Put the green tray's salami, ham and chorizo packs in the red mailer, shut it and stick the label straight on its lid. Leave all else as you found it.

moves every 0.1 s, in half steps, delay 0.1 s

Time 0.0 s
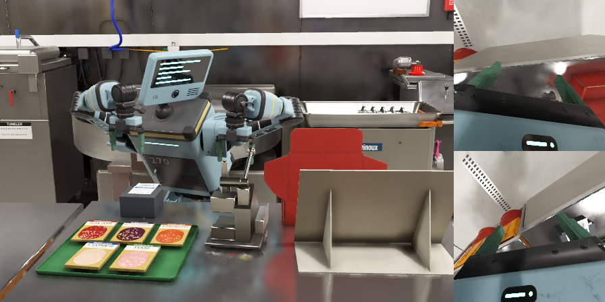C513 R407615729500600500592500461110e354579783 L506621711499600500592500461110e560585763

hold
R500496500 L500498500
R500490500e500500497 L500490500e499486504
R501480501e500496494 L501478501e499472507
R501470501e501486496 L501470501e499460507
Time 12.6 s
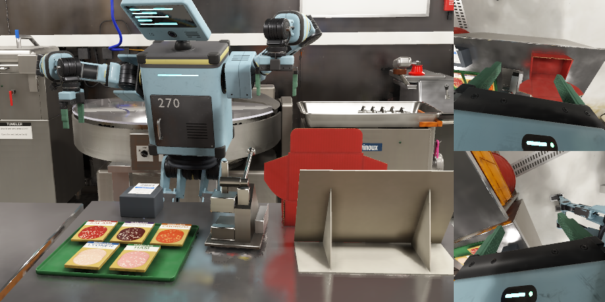C513 R361592733500600500516500599110e317542797 L549559697500600499599500484110e579508768

B546540561
B547540562
B548541562
B547541561
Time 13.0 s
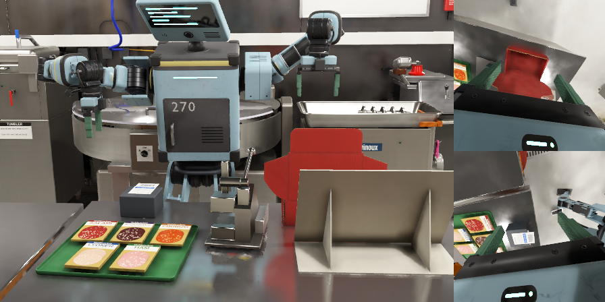C513 R392592694500600500497500600110e337542749 L584559694500600499600500503110e601508769

B546540560
R501498504500500500500 B544538559
B543537557
B541535553
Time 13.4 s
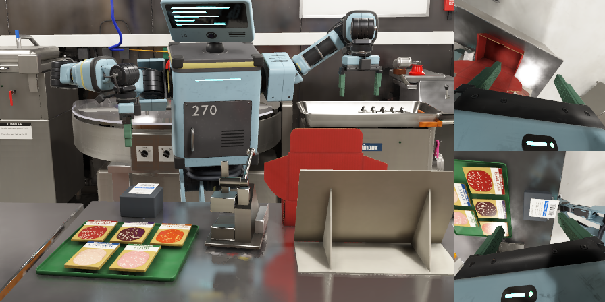C513 R425592667500600500482500598110e358542717 L614559696500600499598500518110e616508772

B538531548
B534528543
B529524538
B524520532
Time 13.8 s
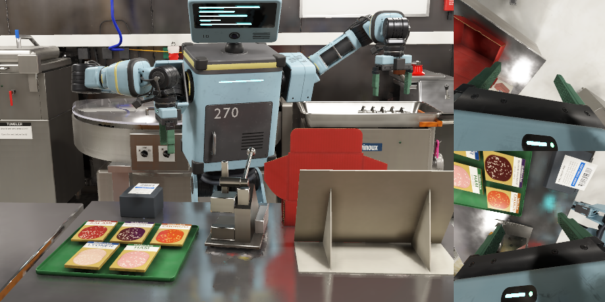C513 R457592646500600500468500595110e385542685 L641559701500600499595501532110e633508778

B519516525
B514511518
B509507512
hold
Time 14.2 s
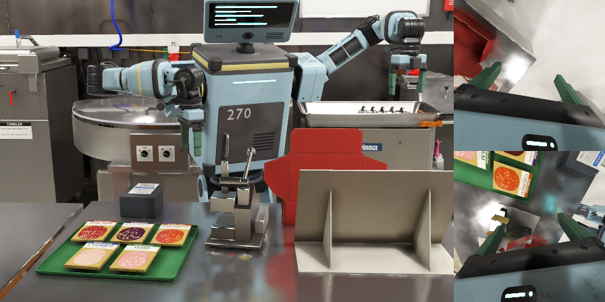C513 R475592637500600500461500592110e403542668 L654559706500600499592501539110e642508782

hold
hold
hold
hold
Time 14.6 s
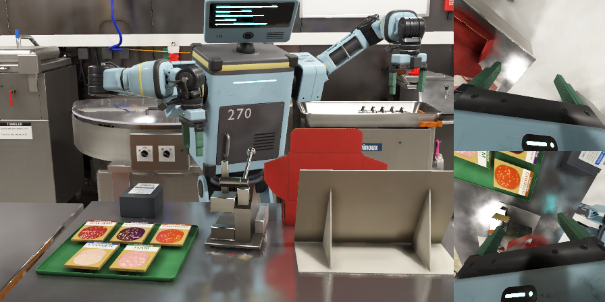C513 R474592638500600500461500592110e403542668 L653559707500600499592500539110e642508782

R496504498500498500500
R465518492502486498500
R431536487504472496500
R413544483504464496500
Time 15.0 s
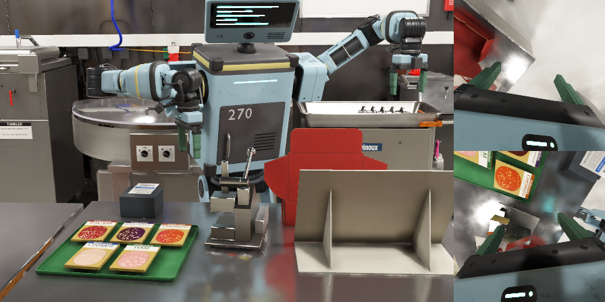C513 R467596636501600502452499588110e398546672 L654559707500600499592500539110e642508782

R411546483504464496500
R413546483504464496500
R415546484504464498500
R415544482504464498500
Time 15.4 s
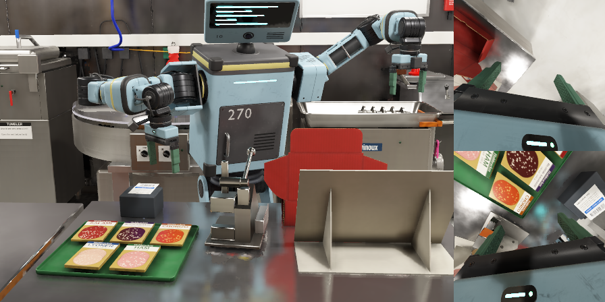C513 R448606633503600506430498571110e389553682 L653559707500600499592500539110e642508782

R415544482504464496500
R413544483504464496500
R413546483504464498500
R413544483504464498500
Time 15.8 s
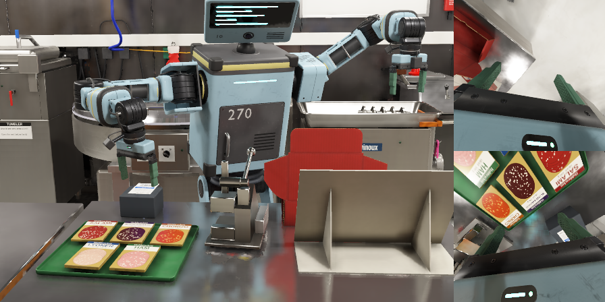C513 R432614629504599510415498553110e386555687 L653559707500600499592500539110e642508782

R413546483504464496500
R413546483504464496500
R413544483504464498500
R413544481504464498500
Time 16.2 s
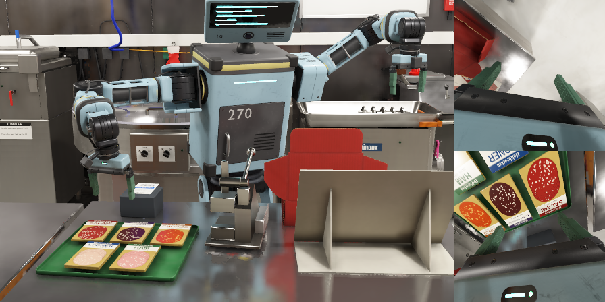C513 R411625625503599516403499525110e385557689 L653559707500600499592500539110e642508782

R419542482502466498500
R451526489502480498500
R482508498500492500500
hold
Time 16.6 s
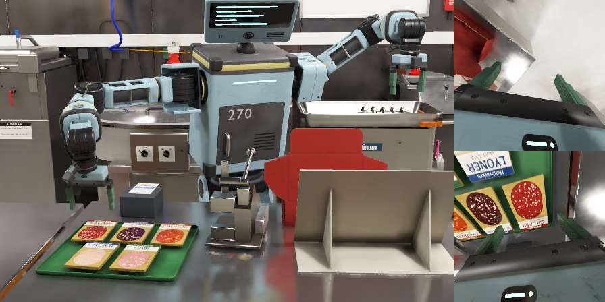C513 R400631623502598518400500510110e386558687 L653559707500600499592500539110e642508782

hold
R503536506
R503572510
R503580510
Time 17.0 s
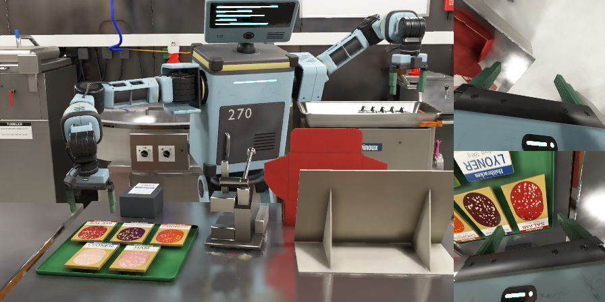C513 R400639624501598518400500509110e386559687 L653559707500600499592500539110e642508782

R503566506
R502552504
R500540502
R500522500
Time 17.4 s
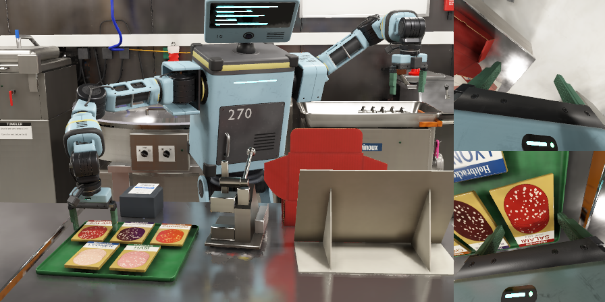C513 R401651625502598518400500509110e388561684 L653559707500600499592500539110e642508782

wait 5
R498498500
hold
hold
R498500500500500500476
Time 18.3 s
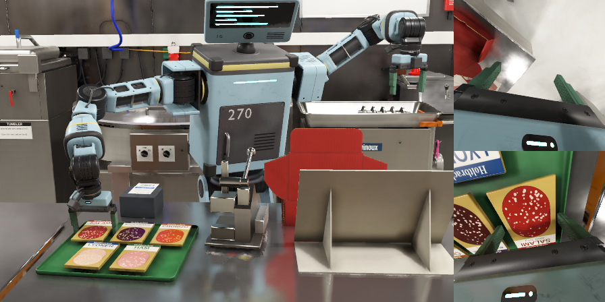C513 R400651625502598517400500509110e388561683 L653559707500600499592500539110e642508782

hold
hold
hold
R502494500
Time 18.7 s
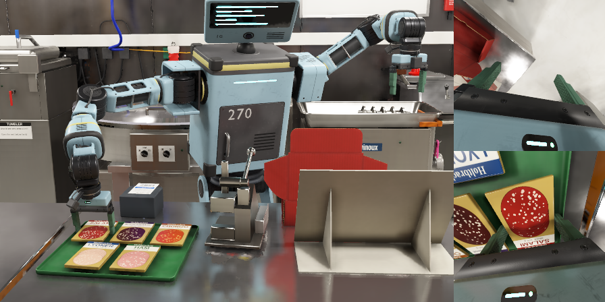C513 R400651625502598517400500509095e388561683 L653559707500600499592500539110e642508782

R506460501
R512424499500504500500
R524400498500512500500
R532396499502516500500
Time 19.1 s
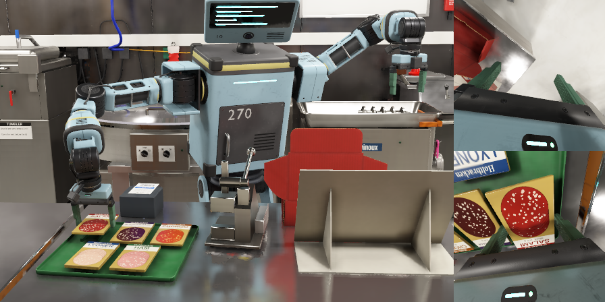C513 R402641625502599517401500512094e386559688 L653559707500600499592500539110e642508782

R530394499502518500500
R520392498502518500500
R512388497500518500500
R506390499500520500500
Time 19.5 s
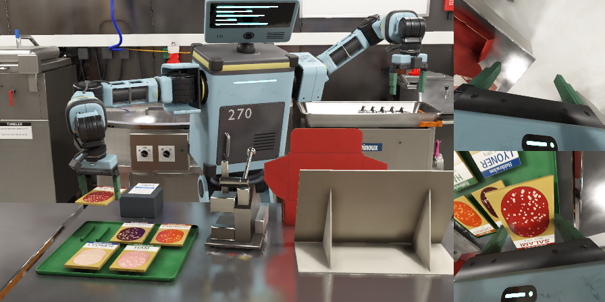C513 R408617625504599517403500525094e384557690 L653559707500600499592500539110e642508782

R502388500502520498500
R506390503502520498500
R525398509502520500500
R547406515500522500500
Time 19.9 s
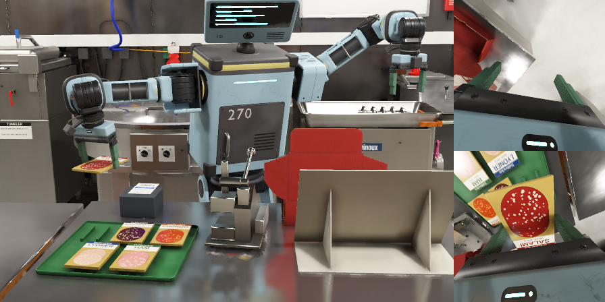C513 R409593625507598516408500539094e385554689 L653559707500600499592500539110e642508782

R570428523500522500500
R589454531502522500500
R601478536502522500500
R607492537500520498500e505488486
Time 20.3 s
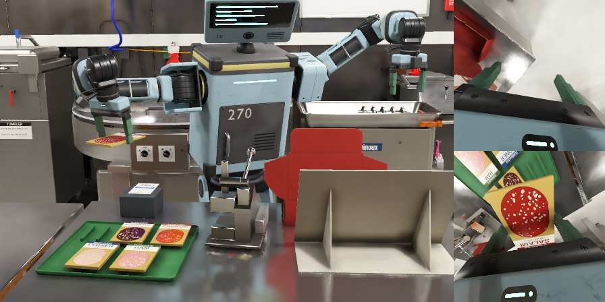C513 R425580631509599515416499554094e386552687 L653559707500600499592500539110e642508782

R609500537500518498500e510484483
R607500537500518498500
R609502539502518498500
R609500539502518498500 L500498500
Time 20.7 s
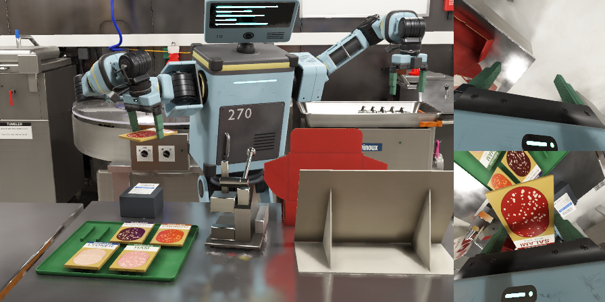C513 R448579639511599513424500566094e390549682 L653559707500600499592500539110e642508782

R607500537500518498500
R609500537500518498500
R609502537500518498500e547472454
R609502537502518498500
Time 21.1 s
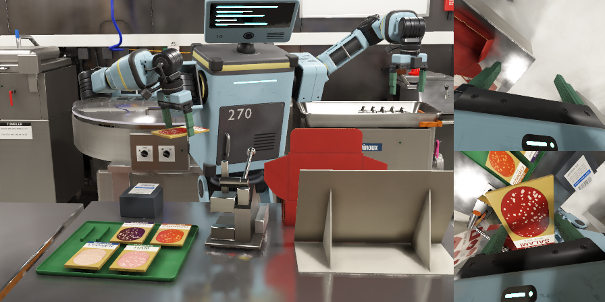C513 R470579647512599511434500575094e398545673 L653559707500600499592500539110e642508782

R609500539502518498500
R609500539500518498500
R609500539500520498500e577468453
R607500537500520498500e583464458
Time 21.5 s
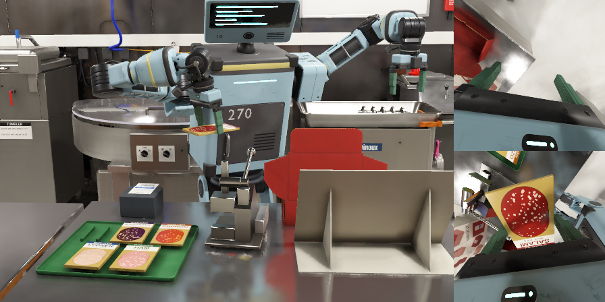C513 R493579655514599510445500584094e413539662 L653559707500600499592500539110e642508782

R607500537500518498500e590466461
R609502537500518498500e598470464
R609500537500518498500e603470470
R607500537500518498500e605472478
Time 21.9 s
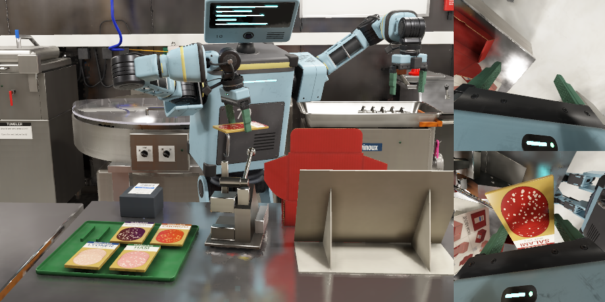C513 R516579663515599507458500591094e433531654 L653559707500600499592500539110e642508782

R607510533502518498500e608480483
R606522529500520498500e608488489
R600542522500520500500e603500492
R595554513500520498500e599510498
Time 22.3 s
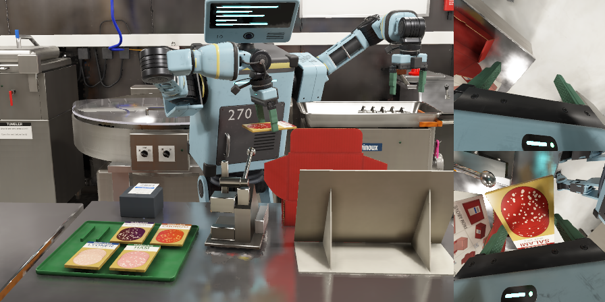C513 R538583670516599505471500596094e456528651 L653559707500600500592500539110e642508782

R590568507500518498500e591526497
R584578502500518498500e586532501
R578582500500518498500e582536504
R577580498500518498500e578540508
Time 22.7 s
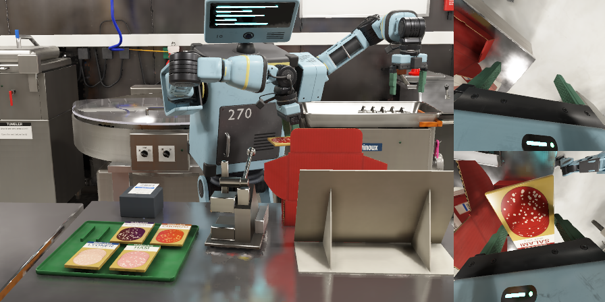C513 R555596671516599504483499599094e471533651 L653559707500600499592500539110e642508782

R569588491500520500500e571548509
R558594482498520500500e561554510
R545600472498518498500e547558509
R533598469500516498500e537558508
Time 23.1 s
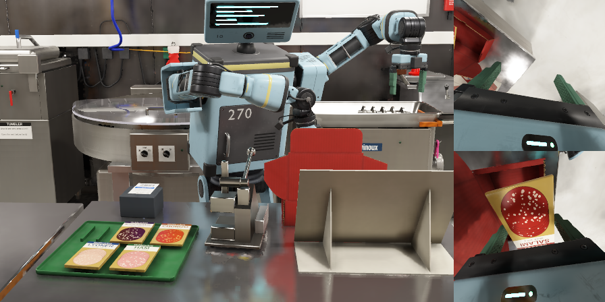C513 R570614670517599501497499600094e487542653 L654559707500600499592500539110e642508782

R518562476500510500500e520538504
R505522488498504500500
R500502496
hold
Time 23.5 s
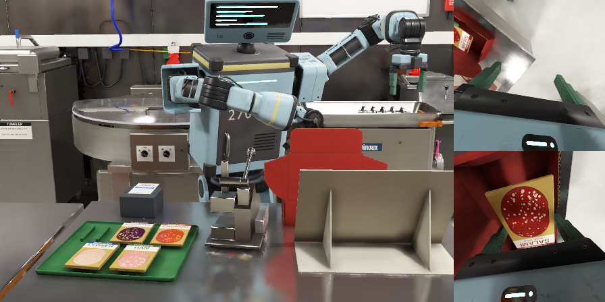C513 R575627666517599500505499600094e492551654 L654559707500600499592500539110e642508782

hold
Re506478505
Re513454511
Re516446518
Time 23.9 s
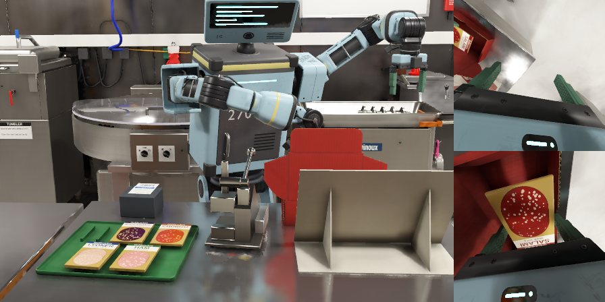C513 R574628666517599499505500600094e492549655 L653559707500600499592500539110e642508782

Re518448520
R500498500e520450522
Re518460520
hold
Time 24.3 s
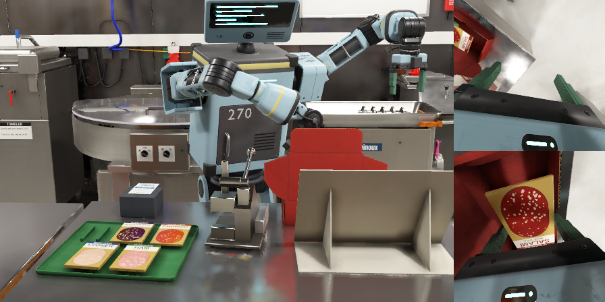C513 R575628666517599499505500600094e497538659 L653559707500600499592500539110e642508782

hold
hold
hold
R495532493
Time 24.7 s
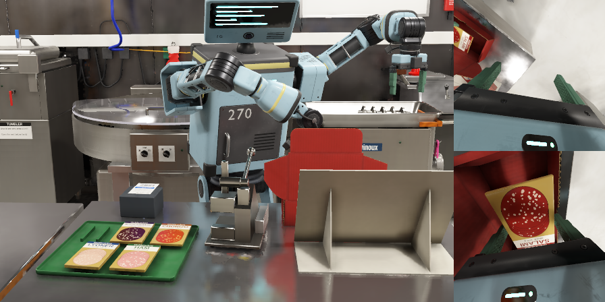C513 R575627666517599499505500600094e498535660 L653559707500600499592500539110e642508782

R491564489e507536495
R491578491e512542497
R497570494500500498500e507550495
R498568498e501562490
